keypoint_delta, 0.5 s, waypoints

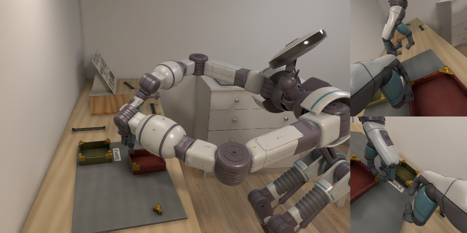R -206 654 1364, 1 100 -1, -91 0 -42, 13, tips 24 35 133, 26 82 135, 9 54 92. L -188 688 1217, 5 100 6, 39 3 -92, 0, tips 24 -42 133, 28 -69 136, 9 -55 83. Base. Camera 744, 1 39 92, 100 -3 0

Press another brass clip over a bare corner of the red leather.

R500499500t500500500i500500500m500500500 L500491499t501494498i501507497m500499497 B500500500
